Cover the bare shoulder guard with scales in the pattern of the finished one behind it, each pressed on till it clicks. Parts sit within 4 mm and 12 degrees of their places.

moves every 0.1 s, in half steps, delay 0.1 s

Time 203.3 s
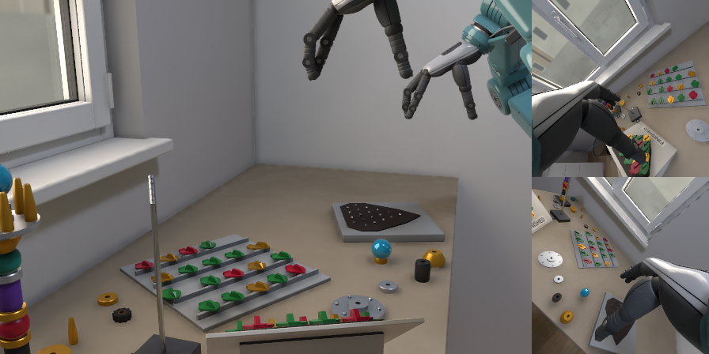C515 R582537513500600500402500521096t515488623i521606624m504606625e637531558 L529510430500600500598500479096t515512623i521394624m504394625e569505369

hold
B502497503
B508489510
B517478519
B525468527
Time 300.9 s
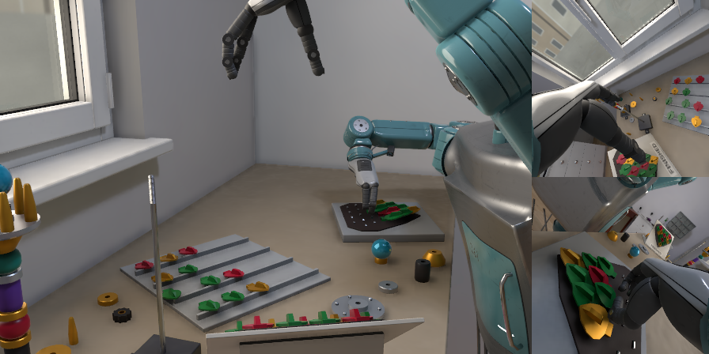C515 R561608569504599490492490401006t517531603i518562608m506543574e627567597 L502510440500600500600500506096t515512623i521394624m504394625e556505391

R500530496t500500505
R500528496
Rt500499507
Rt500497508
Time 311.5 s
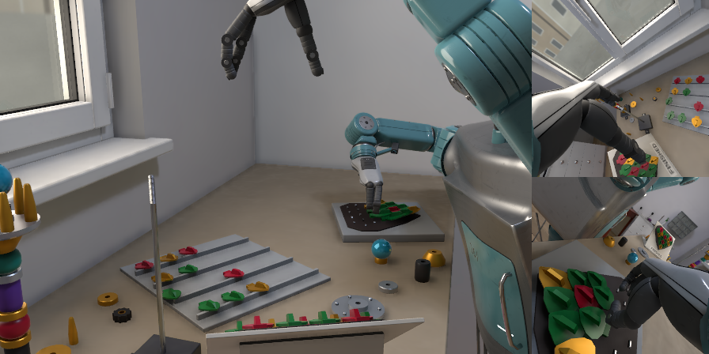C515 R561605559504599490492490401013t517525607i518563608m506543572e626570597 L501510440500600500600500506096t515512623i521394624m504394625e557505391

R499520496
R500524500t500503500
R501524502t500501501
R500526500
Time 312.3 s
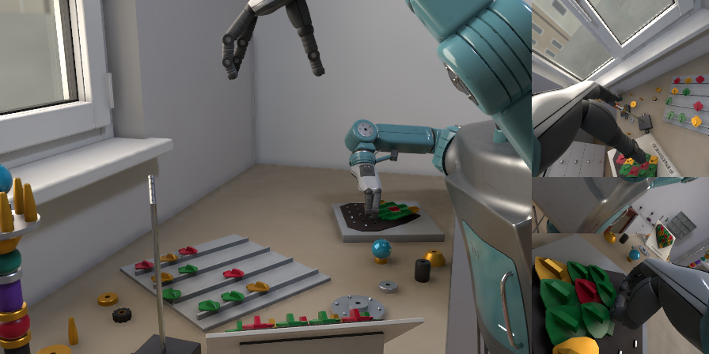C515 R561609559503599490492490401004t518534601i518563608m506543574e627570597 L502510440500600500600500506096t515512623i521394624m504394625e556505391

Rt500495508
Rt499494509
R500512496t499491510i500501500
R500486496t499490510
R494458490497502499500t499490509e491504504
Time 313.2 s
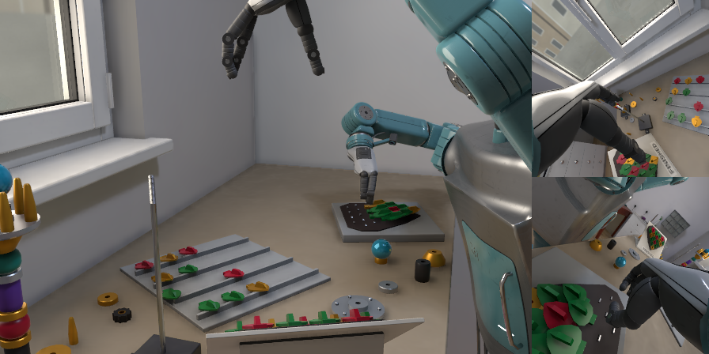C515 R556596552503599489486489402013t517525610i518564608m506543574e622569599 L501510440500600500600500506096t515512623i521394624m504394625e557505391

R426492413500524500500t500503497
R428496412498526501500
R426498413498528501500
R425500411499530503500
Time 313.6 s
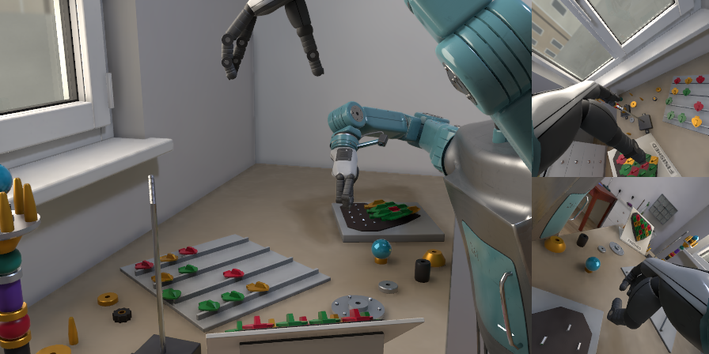C515 R541594535502599489469490405009t517530606i518564608m506543574e604563603 L501510440500600500600500506096t515512623i521394624m504394625e557505391

R425500411499530503500
R425500411501530502500
R424500414501530502500
R424500414499530503500
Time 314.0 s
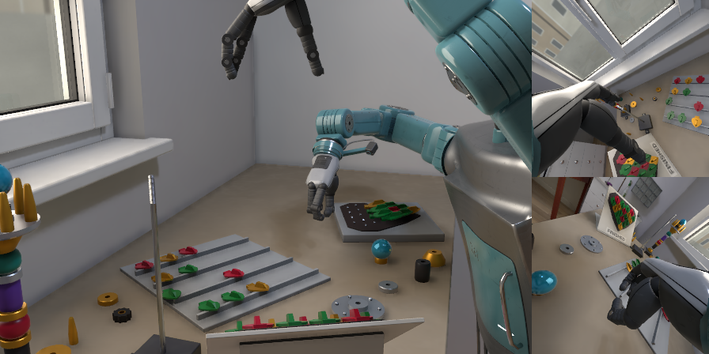C515 R525594516499599490450491414009t517530606i518564608m506543574e581557601 L501510440500600500600500506096t515512623i521394624m504394625e557505391

R426500413499530503500e387472445
R425500411501530502500e389468435
R423500412501530502500e396470424
R424504414501528502500e404480417
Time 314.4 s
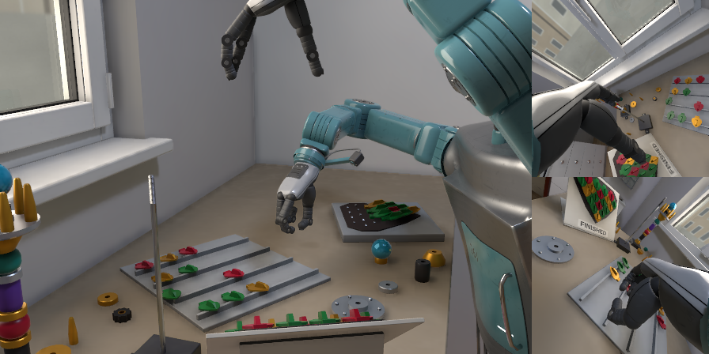C515 R510594498497599490433491426009t517530606i518564608m506543574e557552590 L501510440500600500600500506096t515512623i521394624m504394625e556505391

R424510414501526502500e412488412
R429524422501522502500e427498417
R441538437499518503500
R461548459501514502500
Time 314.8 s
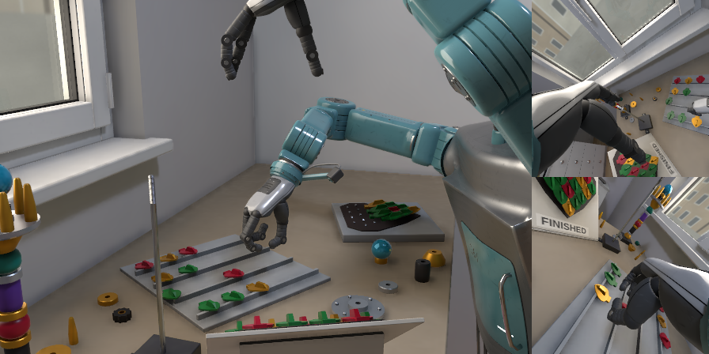C515 R495597481496600491422491438009t517530606i518564608m506543574e539549572 L501510440500600500600500506096t515512623i521394624m504394625e556505391

R478546481501510502500
R492534495501506502500
R497516499
R498504501
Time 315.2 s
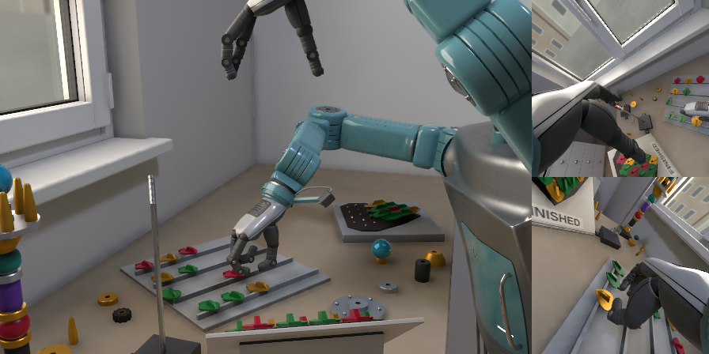C515 R491605477495600492418491443009t517530606i518564608m506543574e533553565 L501510440500600500600500506096t515512623i521394624m504394625e556505391

hold
hold
R506514493497500499500t500502500i500497500
R509526486495498498500t500504500i500495500
R511526483495496498500
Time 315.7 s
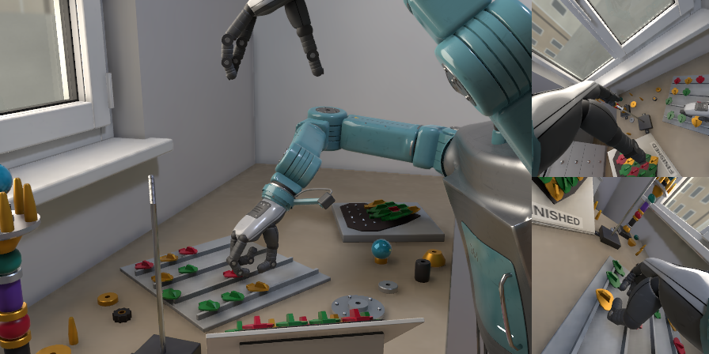C515 R491606476494599491418490443008t517530606i518563608m506543574e533554565 L501510440500600500600500506096t515512623i521394624m504394625e556505391

R512518487496496500500t501503500i501495500
R510510492t501502500i501495500
Rt500502500i500495500
R499502498t500503500i501495500
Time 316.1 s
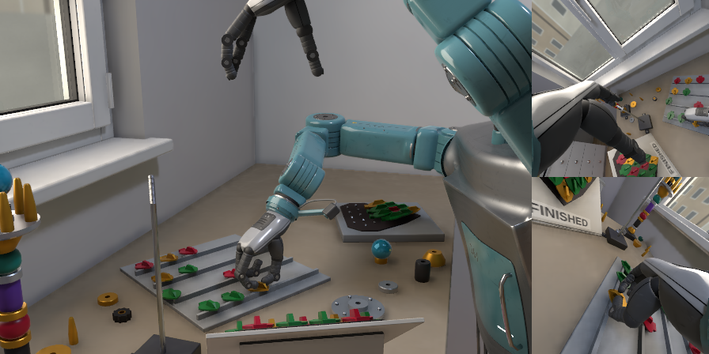C515 R494610473495599488420489441001t518534607i519557608m506543574e532557565 L501510440500600500600500506096t515512623i521394624m504394625e556505391

Rt500503500i501495500
Rt500501500
Rt500500499i500499499
Rt500503498i500497497m500500497
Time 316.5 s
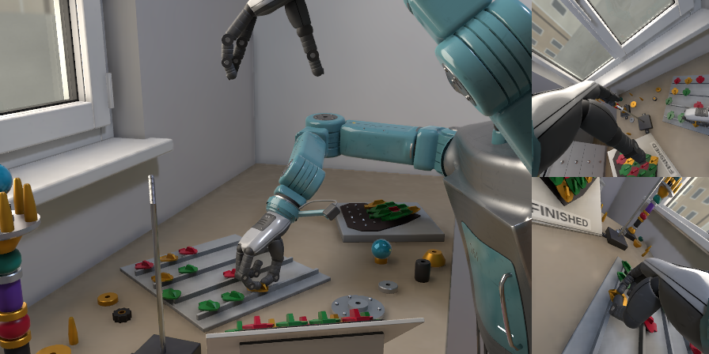C515 R493610473495599488420489442000t518536607i520553609m506543574e532557564 L501510440500600500600500506096t515512623i521394624m504394625e556505391

R500496500t500505497i500496496
R500488500m500500497
R503472501500498500500t501506497i501494497m500500497e503478503
R504456505500496500500m500500497e507468508
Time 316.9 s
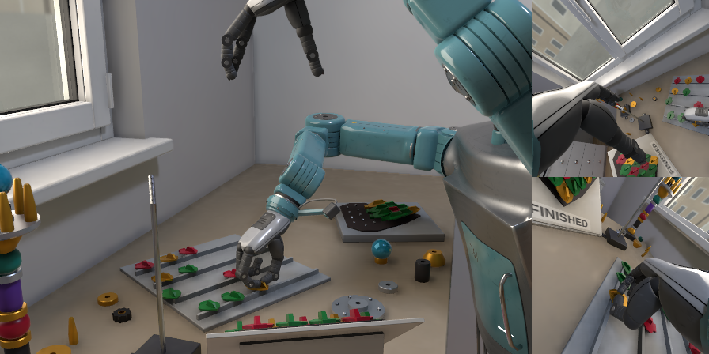C515 R493609473495599488420489441000t517536606i519553608m506544571e532557564 L501510440500600500600500506096t515512623i521394624m504394625e556505391

R514444520500492500500m500500497
R530442540501486497500m500500497
R546452559501482497500
R558468574501480497500m500500497
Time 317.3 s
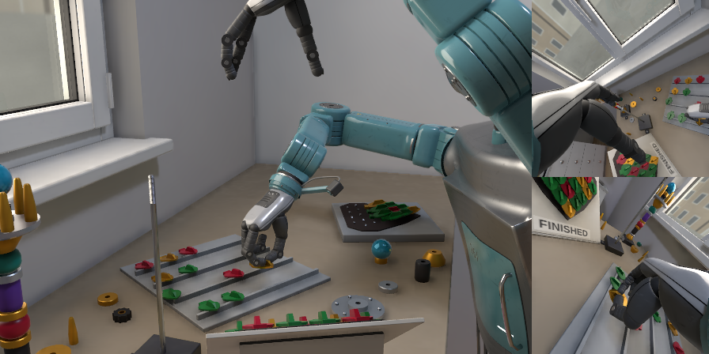C515 R497599477497599488423490437000t518536606i519553608m506544568e536550569 L501510440500600500600500506096t515512623i521394624m504394625e556505391

R566486582501478497500
R568496583501476497500m500500497
R570500582501474497500
R572500582501474497500
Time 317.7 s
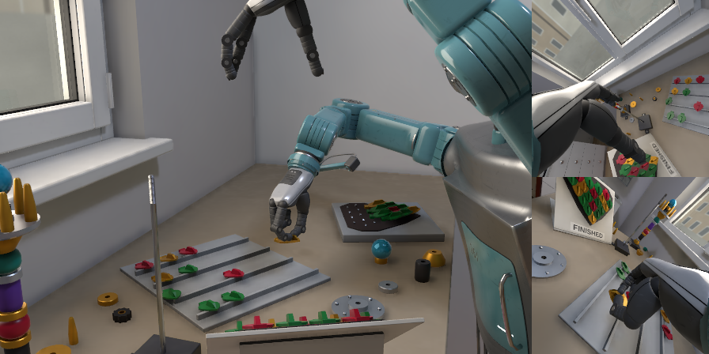C515 R510594493499599488434491426000t518536606i519553608m506544564e551551586 L501510440500600500600500506096t515512623i521394624m504394625e556505391

R572500582501474497500m500501499
R574502581500472496500
R573502579502472495500
R573500579503472497500
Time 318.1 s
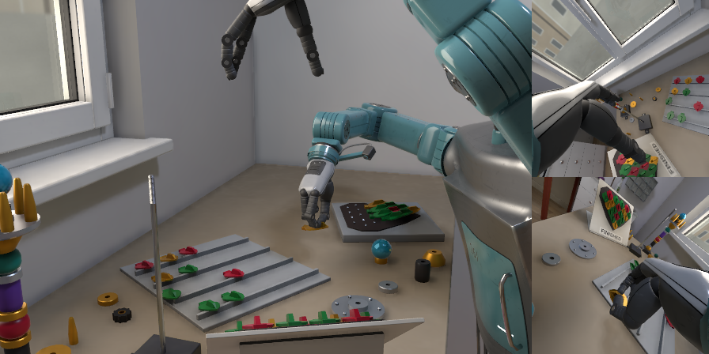C515 R525594510503599489449492415000t518536606i519553608m506544563e572556598 L501510440500600500600500506096t515512623i521394624m504394625e556505391

R575500578501472497500
R578502579500472496500
R578502579502474495500e601526506
R578500579503476497500e597532497
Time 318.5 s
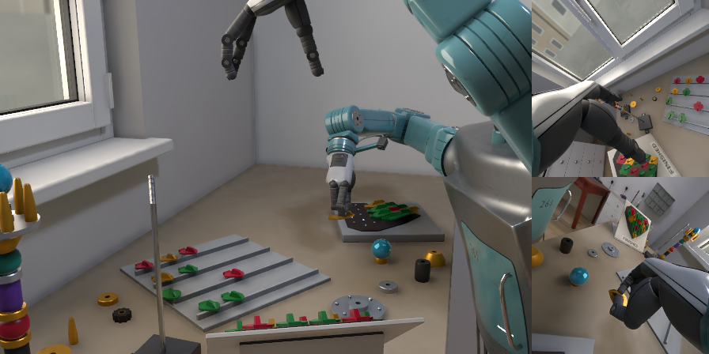C515 R541594527506599490466493406000t518536606i519553608m506545563e594560603 L501510440500600500600500506096t515512623i521394624m504394625e556505391

R579500577503476497500
R581502576501478497500
R577508571501480497500
R569512563503484497500e572526475
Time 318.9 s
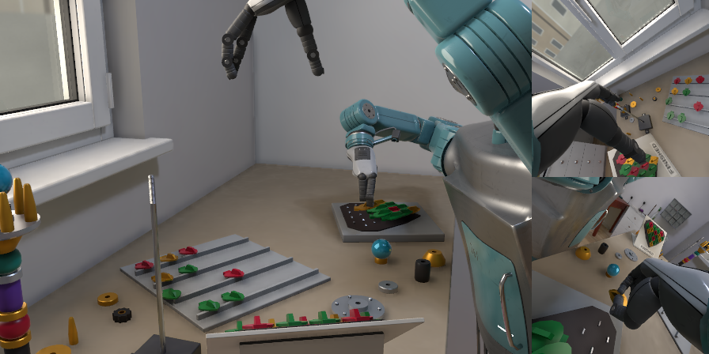C515 R557594542508599492482494402000t518536606i519553608m506545563e615567601 L501510440500600500600500506096t515512623i521394624m504394625e556505391

R550518547503488497500
R528528528
R511526511501498497500
R503514503
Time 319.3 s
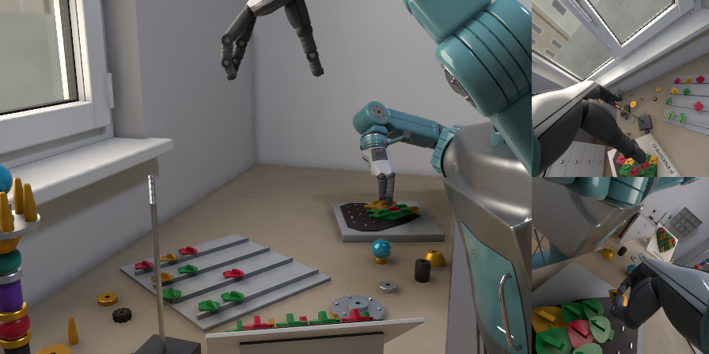C515 R568598552509599493490494401000t518536606i519553608m506545563e628571597 L501510440500600500600500506096t515512623i521394624m504394625e556505391

hold
hold
R498510501504498494500
R498520501506496489500
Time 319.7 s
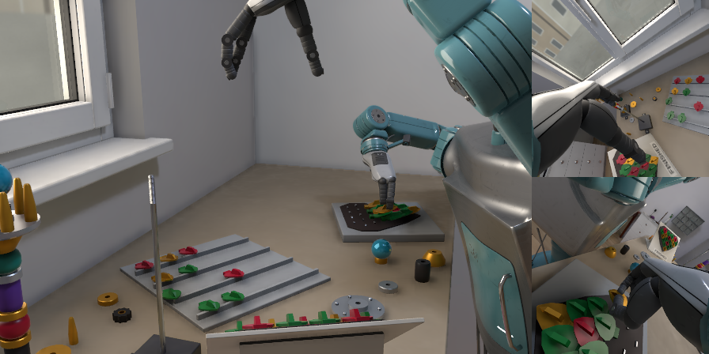C515 R569600553510599494491495401000t518536606i519553608m506545563e628571596 L501510440500600500600500506096t515512623i521394624m504394625e556505391

R498522501
R498518501
R500514500
R500510500
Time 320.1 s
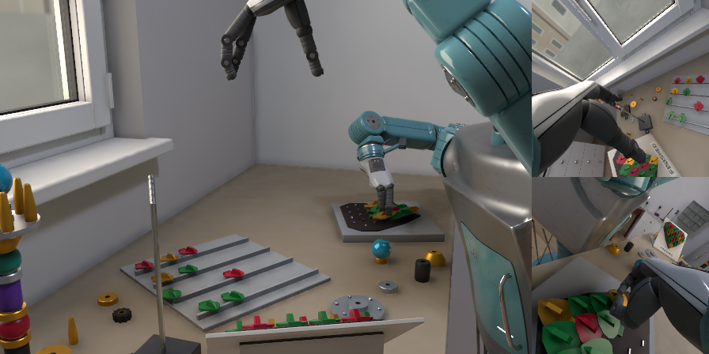C515 R568604553515599497492498400000t518536606i519553608m506545563e626569598 L501510440500600500600500506096t515512623i521394624m504394625e556505391

R500508500
R500506500
R500504500
hold
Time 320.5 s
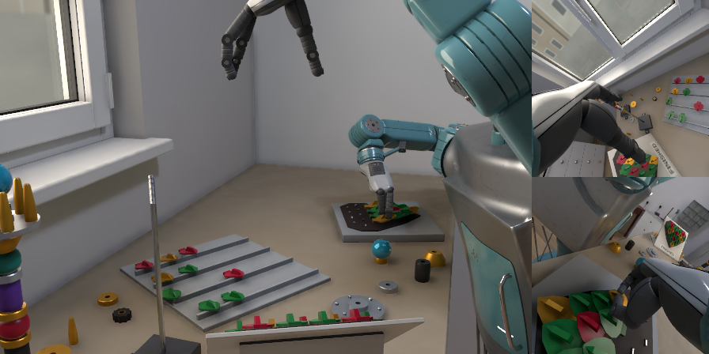C515 R568606553515599497492498400000t518536606i519553608m506545563e626569597 L501510440500600500600500506096t515512623i521394624m504394625e556505391

hold
R501502502t501503499i501497499
R501504502t499500500i500499500
Rt500499500i500501500
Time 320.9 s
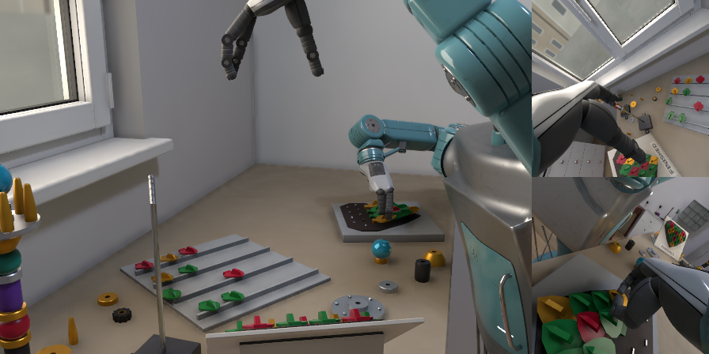C515 R568606553515599497492498400000t518536606i519553608m506545563e626569597 L501510440500600500600500506096t515512623i521394624m504394625e556505391

Rt500498500i499502500
R500502500t500497500i499503500
R498500501t500495500i500503499
R490498502495500504500t500492501i499508499m500499504
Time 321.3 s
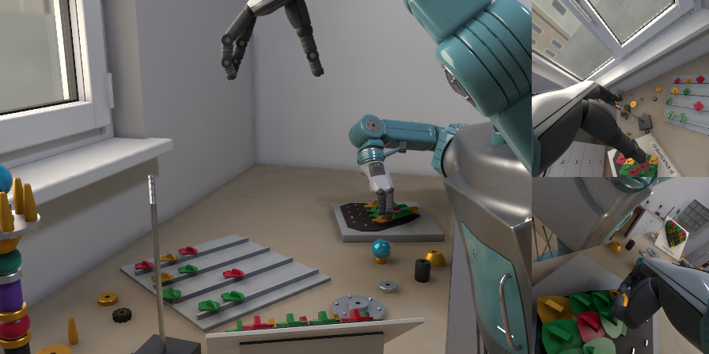C515 R568606553515599497492499400000t517536605i519555609m506545563e626569597 L501510440500600500600500506096t515512623i521394624m504394625e556505391

R479496502492500507500t500491502m500498507
R470498494491502510500t499491502i499505500m500499509
R466502485491500510500t499493501i500501500e481508507
R474502482491500510500m500501504
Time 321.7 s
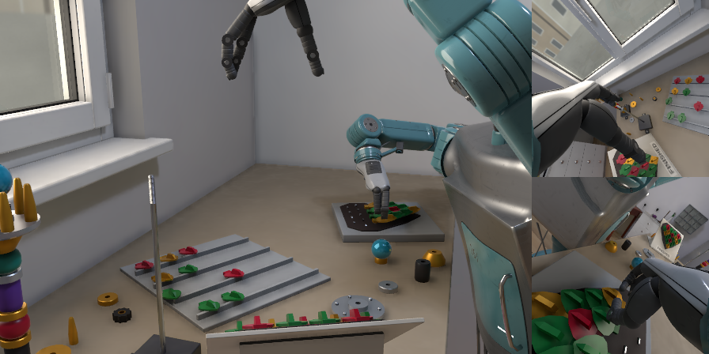C515 R565605552511599494492494400010t518528607i518562608m506543569e625569598 L501510440500600500600500506096t515512623i521394624m504394625e556505391

R486506486493502509500t500503500m500500502
R497514493496502506500t500507499m500500502
R501520497
R500524500t500504500
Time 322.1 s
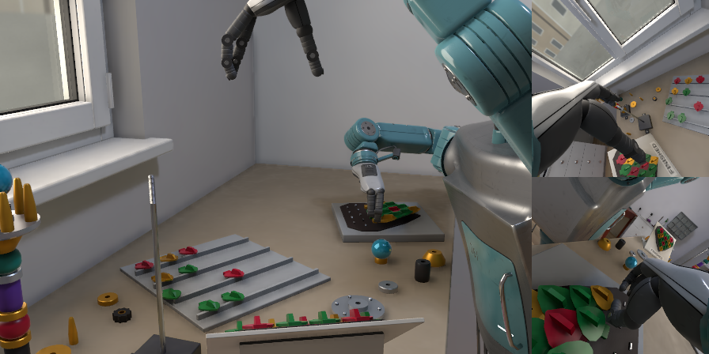C515 R561606549505599489492489401010t517528607i518562608m506543573e624571598 L501510440500600500600500506096t515512623i521394624m504394625e556505391

R500526500
R500530500
R501532497
R500530496t500500505
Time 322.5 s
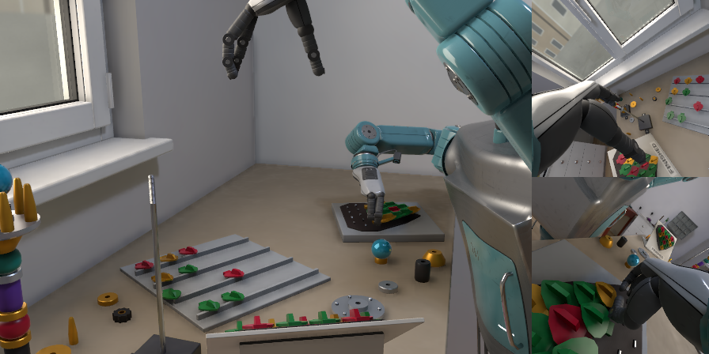C515 R561608550504599489491490401005t517533602i518562608m506543574e624570598 L502510440500600500600500506096t515512623i521394624m504394625e556505391

Rt500499507
hold
Rt500497508
Rt500496509
R500514494t500493510i500502500
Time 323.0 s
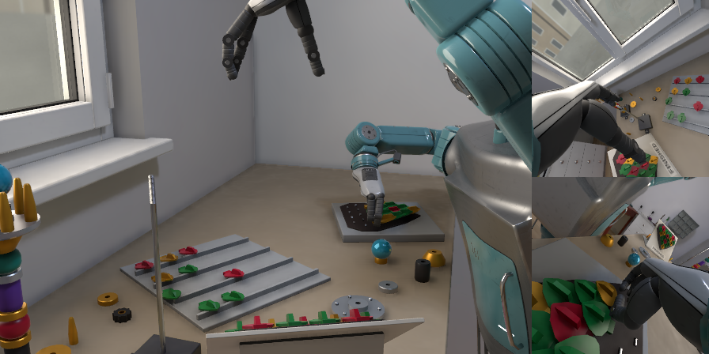C515 R561609550504599490491491401003t518535601i518562608m506543574e624570598 L502510440500600500600500506096t515512623i521394624m504394625e556505391

R500490494t500491510
R496462489497500499500t500491510e486504503
R485436482498506501500t500492506
R466432466498510501500t500500498
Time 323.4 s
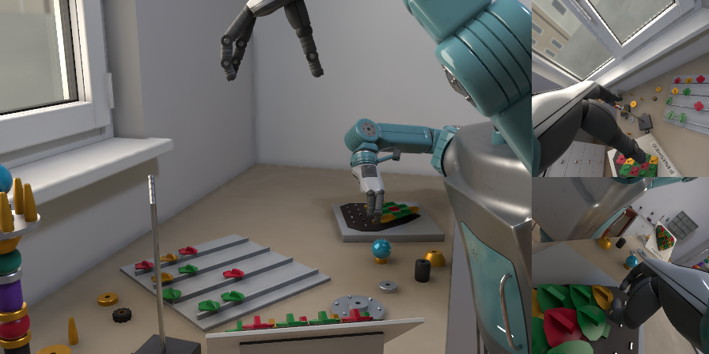C515 R560605549505599490491490401011t518528610i518564608m506543574e623570598 L501511440500600500600500506096t515512623i521394624m504394625e556505391

R444452442498514501500t500503495
R429476427500520500500t500504495
R423490422500522500500
R422498421498524501500
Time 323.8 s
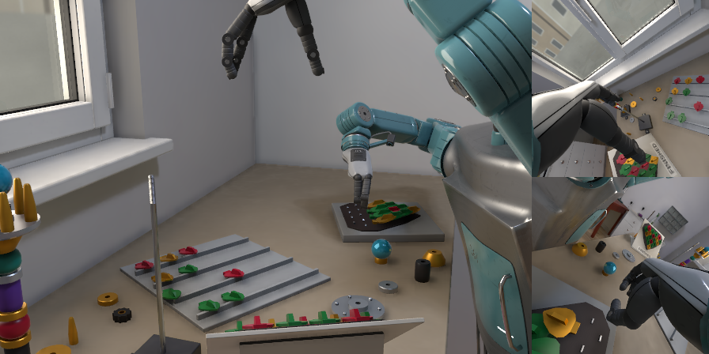C515 R550595538503599489481490402010t518528607i518564608m506543574e609566602 L501510440500600500600500506096t515512623i521394624m504394625e556505391

R422500421498526501500
R422500421501526502500
R420500421501528502500e390468482
R420500421499528503500e392466471
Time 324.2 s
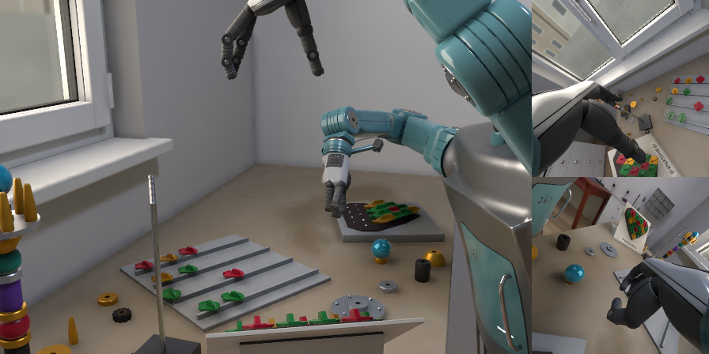C515 R534594522502599489465491407009t518530607i518564608m506543574e587559602 L501510440500600500600500506096t515512623i521394624m504394625e556505391

R420500421499530503500
R420502421501530502500
R420502421501528502500
R420502421501528502500
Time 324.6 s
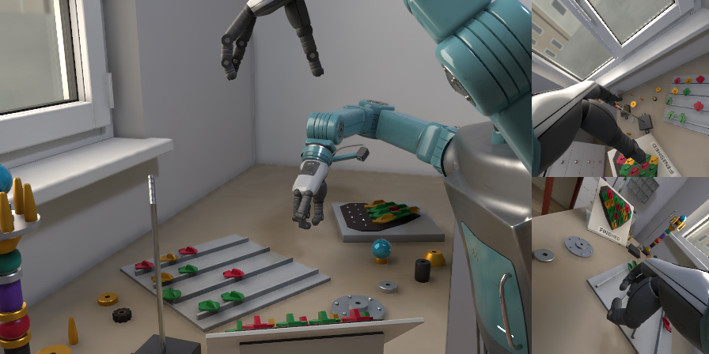C515 R517594506500599490447491416009t518530607i518564608m506543574e564553595 L501511440500600500600500506096t515512623i521394624m504394625e556505391

R420502421501528502500
R420502421501528502500e419474422
R420500421501528502500
R420504421501526502500
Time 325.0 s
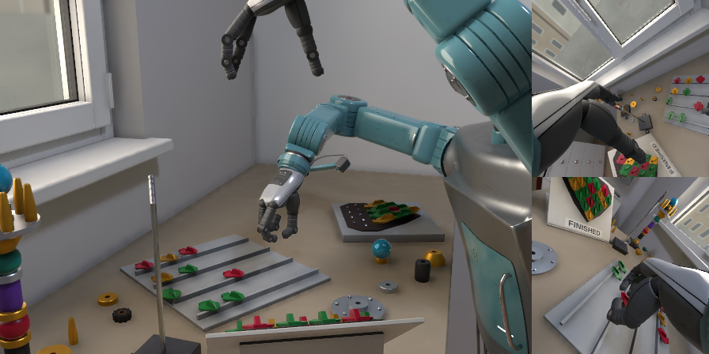C515 R501595489498600491431492428009t518530607i518564608m506543574e545548580 L501510440500600500600500506096t515512623i521394624m504394625e556505391

R420512421501524502500
R427526432501520502500
R442540445499516503500
R460548464499514503500
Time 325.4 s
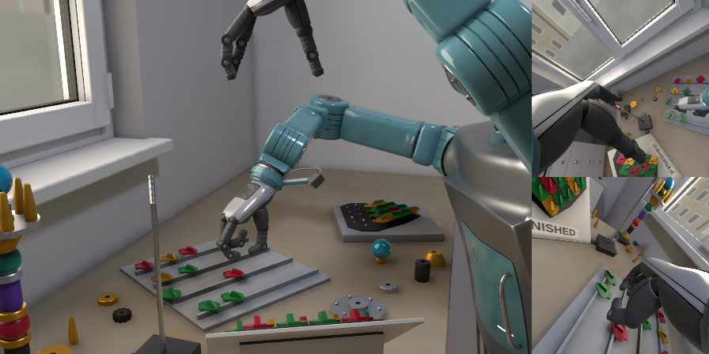C515 R485597473496600492421492440009t518530607i518564608m506543574e532547561 L501510440500600500600500506096t515512623i521394624m504394625e556505391

R478546483501510502500e485520472
R492534495501506502500e493510488
hold
R500504500
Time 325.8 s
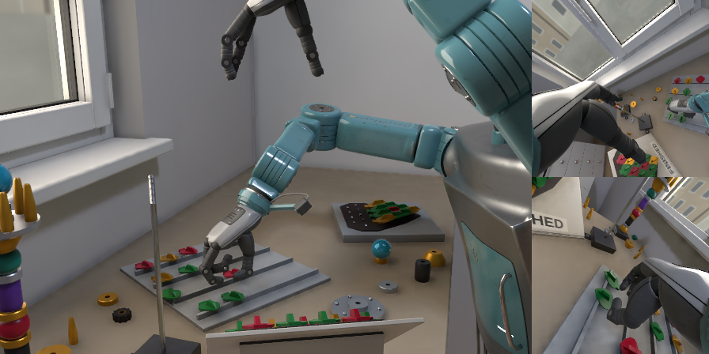C515 R480605468495600492416491446009t518530607i518564608m506543574e528550554 L501510440500600500600500506096t515512623i521394624m504394625e556505391

hold
hold
R505506492497496497500t500503500i500495500
R513514484494492496500
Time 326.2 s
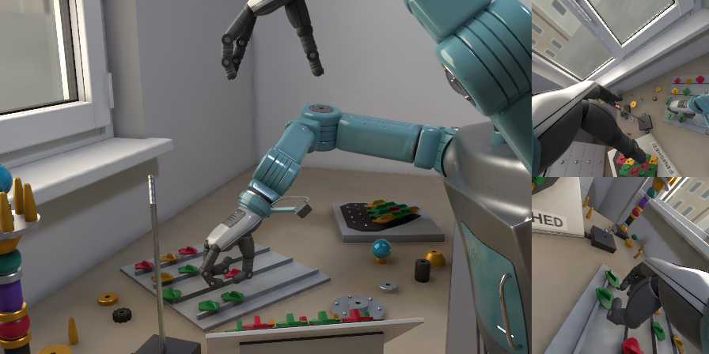C515 R480606468495600492416491446009t518530607i518564608m506543574e528551554 L501510440500600500600500506096t515512623i521394624m504394625e556505391

R514516482492490497500t500503500i501495500
R512516487494492496500t500503500i501495500
R507510491i501495500
Rt500503500i500495500
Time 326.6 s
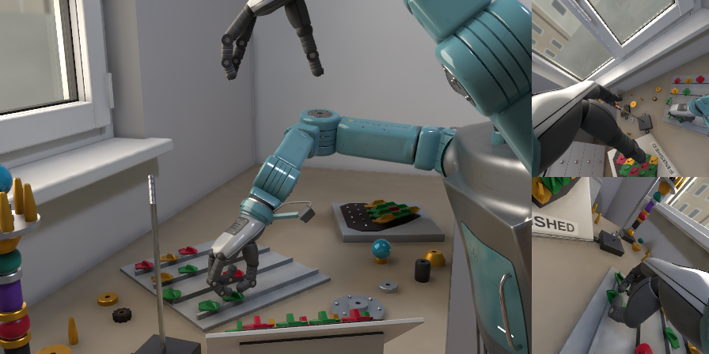C515 R483609465498599487420491441002t518534607i519558608m506543574e528553554 L501510440500600500600500506096t515512623i521394624m504394625e556505391

Rt500503500i500495500
Rt500503500i500496500
Rt500503500i500499500
Rt500500499i500498499
Rt500502497i501496497m500500498
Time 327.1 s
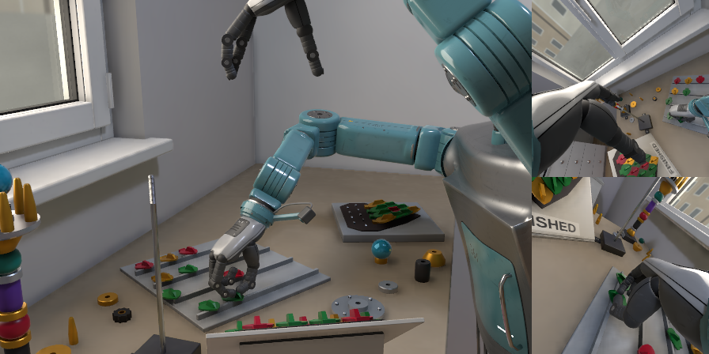C515 R483609464498599487420491441000t518536607i519553609m506543574e527554553 L501510440500600500600500506096t515512623i521394624m504394625e556505391

R500498500t500504496i501494496m500500497
R502488499i501495497m500500497
R503472503500498500500t501506497i501494497m500500497
R505454507500496500500m500500497
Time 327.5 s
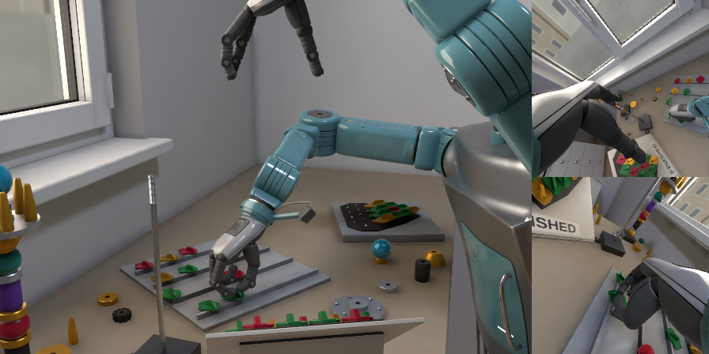C515 R483608464498599487420491441000t518536606i519552608m507543571e528553554 L501510440500600500600500506096t515512623i521394624m504394625e556505391

R513446523500492500500m500500497
R529444547500490500500m500500497
R544456569500488500500e541478572
R553474582499486498500m500500497e552488585
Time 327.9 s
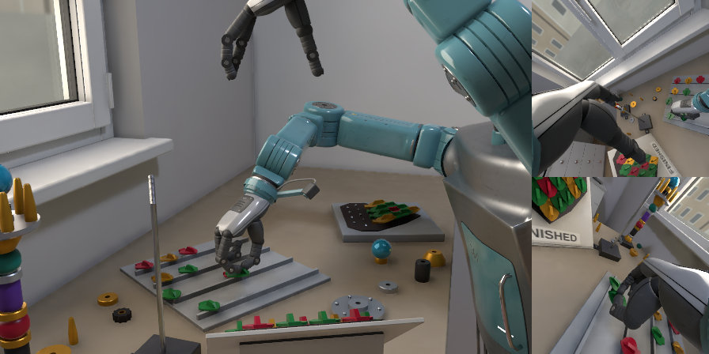C515 R486598469499599487423491437000t518536606i519552608m507543568e531549560 L501510440500600500600500506096t515512623i521394624m504394625e556505391

R558490589501484497500e560502588
R559498593501482497500e569510589
R561500592502482499500m500501498
R561502592501482497500
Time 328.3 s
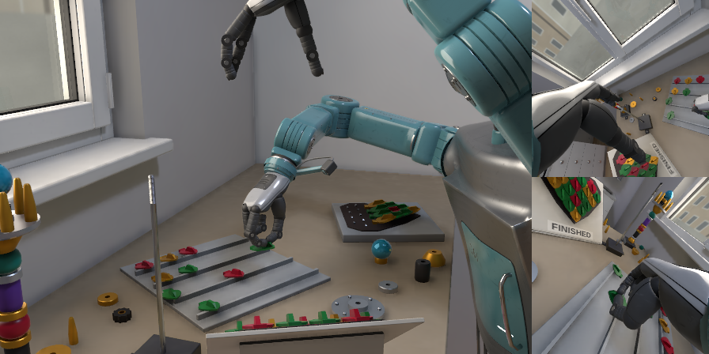C515 R498594487501599487430491429000t518536606i519552608m507543565e543548578 L501511440500600500600500506096t515512623i521394624m504394625e556505391

R559502593501480497500
R560502595501480497500
R562502594501478497500
R561502592501478497500
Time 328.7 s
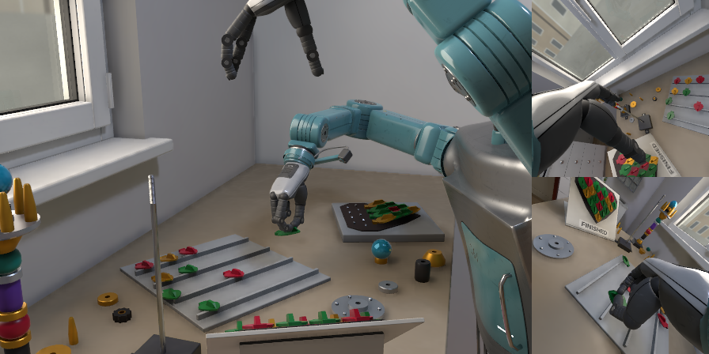C515 R510594506502599488440492421000t518536606i519552608m507544563e561553593 L501510440500600500600500506096t515512623i521394624m504394625e556505391

R559502593501478497500
R559502593501478497500
R559502593502478499500
R559502593502478499500
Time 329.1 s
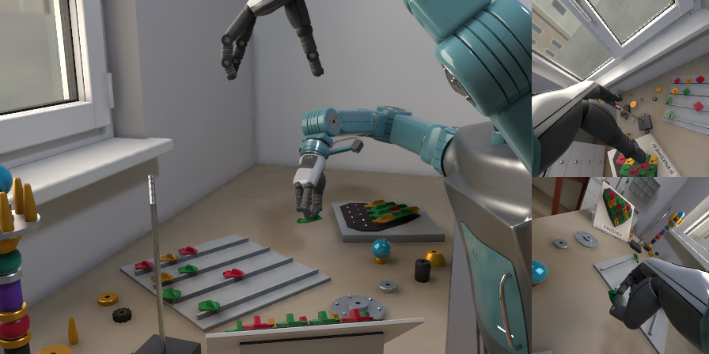C515 R523595526505599489453492412000t518536606i519552608m507544563e582558601 L501510440500600500600500506096t515512623i521394624m504394625e556505391

R560500595503480497500
R560500595503480497500e576522503
R560502595501480497500e572522498
R560502595501480497500e564522495
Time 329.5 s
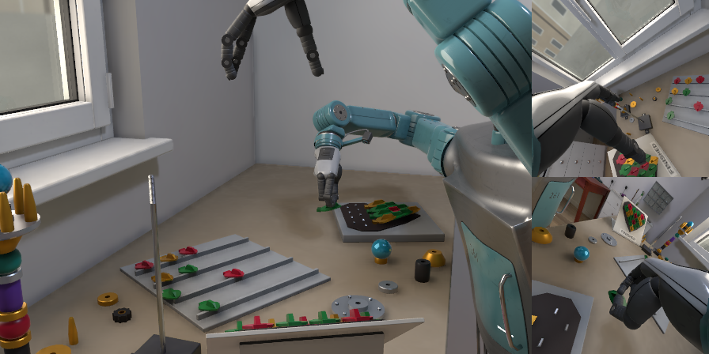C515 R536595545507599491466493406000t518536606i519552608m507544563e600562603 L501510440500600500600500506096t515512623i521394624m504394625e556505391

R560502595501480497500e555518492
R559502593503482497500
R559502593503484497500
R560502595502484499500
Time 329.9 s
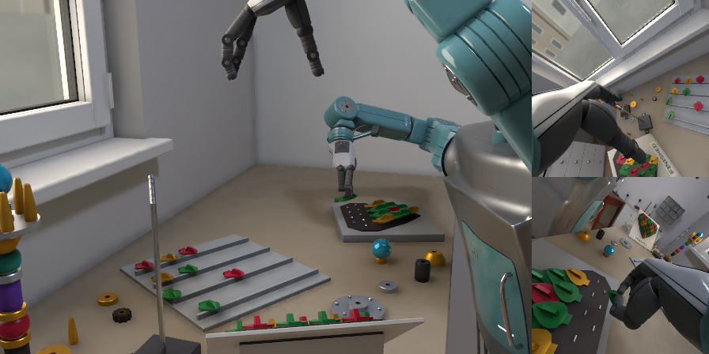C515 R548595564508599492479493402000t518536606i519552608m507544563e613567602 L501511440500600500600500506096t515512623i521394624m504394625e556505391

R558506589502486499500
R550512579501488497500
R538520558503492497500e519488495
R521528533e514478497
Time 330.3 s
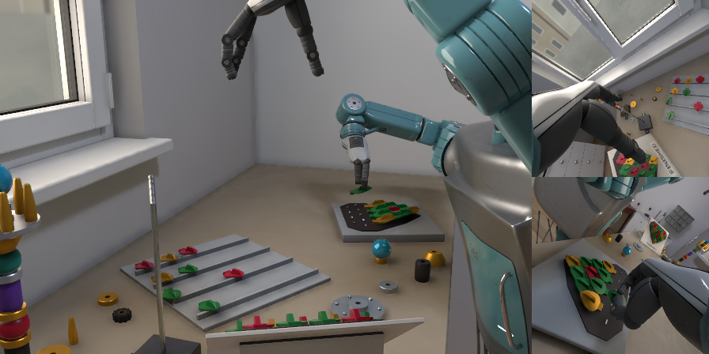C515 R560596582509599492489493401000t518536606i519552608m507544563e621568599 L501510440500600500600500506096t515512623i521394624m504394625e556505391

R508526514e510478498
hold
hold
hold
